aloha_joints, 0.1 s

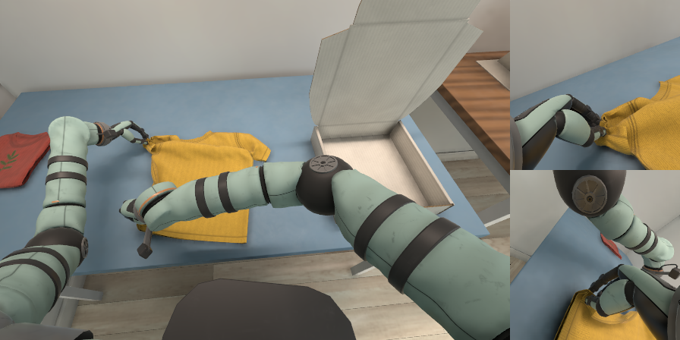R joints 82 -12 -89 70 52 -46 59, 305 313 36, 4 13 -99, 31 94 14, 0, tips 15 38 102, 19 51 106, 1 48 105. L joints 29 30 21 69 76 -81 17, 569 409 25, 7 -49 -87, -99 -13 0, 0, tips 15 -36 103, 18 -48 105, 7 -46 104. Torso joints 258. Base. Head 5 50. Camera 125 10 572, 55 5 -83, 9 -100 -1
[0.498, 0.527, 0.360, 1.201, 1.330, -1.409, 0.304, 0.00, 0.015, -0.036, 0.103, 0.018, -0.048, 0.105, 0.007, -0.046, 0.104, 1.424, -0.204, -1.556, 1.220, 0.915, -0.799, 1.027, 0.00, 0.015, 0.038, 0.102, 0.019, 0.051, 0.106, 0.001, 0.048, 0.105, 0.258, 0.000, 0.000, 0.000, 0.087, 0.872]

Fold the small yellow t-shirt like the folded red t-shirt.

[0.499, 0.531, 0.362, 1.197, 1.333, -1.411, 0.302, 0.00, 0.014, -0.043, 0.100, 0.017, -0.041, 0.102, 0.004, -0.044, 0.103, 1.424, -0.204, -1.556, 1.219, 0.915, -0.799, 1.026, 0.00, 0.018, 0.069, 0.082, 0.016, 0.024, 0.091, 0.004, 0.036, 0.099, 0.258, 0.000, 0.000, 0.000, 0.090, 0.872]
